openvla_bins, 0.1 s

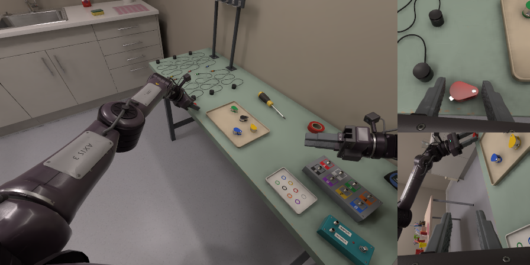R 327 22 529, -87 -7 49, 41 47 78, 32. L -21 -139 880, 57 19 80, 48 72 -50, 48. Camera 570, 0 -68 -73

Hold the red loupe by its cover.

128 128 128 128 128 128 73 128 128 128 128 128 128 112
